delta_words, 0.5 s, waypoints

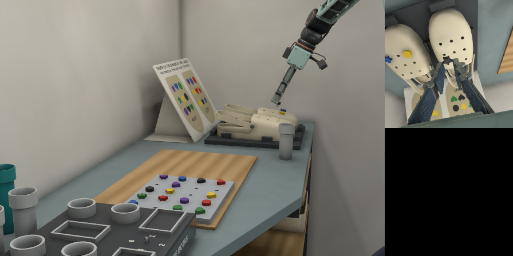R 291 242 1601, -43 90 12, -27 -1 -96, 20. Base. Camera 401, 0 21 98, 100 0 0

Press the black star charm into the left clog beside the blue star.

R right 41 down 18 away 105 tipright 1 close 11 B500500500
